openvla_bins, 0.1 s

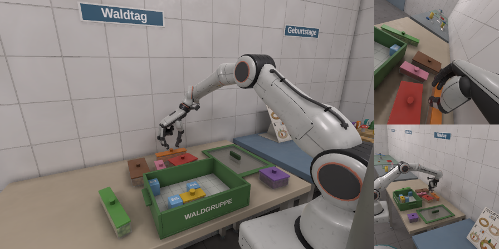R -80 106 945, 4 97 24, -98 9 -20, 32, tips 21 40 177, 34 93 178, 9 93 178, -14 57 94, -30 55 85. Base. Camera 1329, -3 -96 -27

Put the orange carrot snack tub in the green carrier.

125 127 136 128 128 128 60 128 128 128 128 128 128 128 128 128 128 128 128 128 128 128 128 128 128
